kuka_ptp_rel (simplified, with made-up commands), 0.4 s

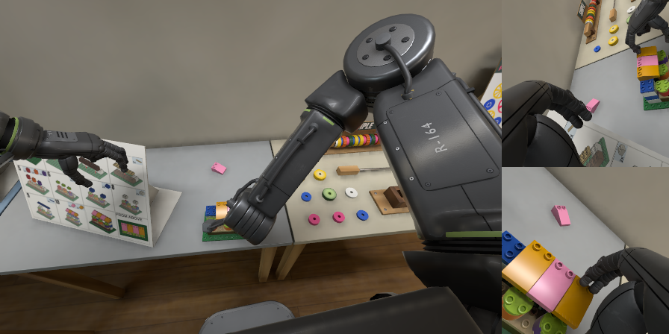R joints 110 10 -130 135 50 -79 142, 373 -38 105, 1 0 -100, 99 -13 1, 58, tips 12 4 104, 20 74 105, 5 76 104, -8 34 55, -18 33 48. L joints 133 77 -125 122 114 -56 -21, 423 238 269, 0 0 -100, -50 87 0, 54, tips 12 -6 104, 20 -73 105, 6 -73 105, -8 -34 55, -18 -33 50. Torso joints 672. Base. Head -10 50. Camera 128 -12 588, 63 -11 -77, -17 -98 0

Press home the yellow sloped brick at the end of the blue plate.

R: PTP_REL {A1 -0.59, A2 -0.83, A3 -1.19, A4 -1.07, A5 -0.82, A6 0.91, A7 0.59}
R: GRIP(57.5)
R: SET_ring({ring_x 0.0, ring_y -1.0, ring_z 1.0})
R: SET_little({little_x 0.8, little_y -1.1, little_z 1.2})
L: PTP_REL {A1 -0.38, A2 -0.50, A3 -0.07, A4 -0.62, A5 0.29, A6 0.27, A7 -0.39}
L: GRIP(54.2)
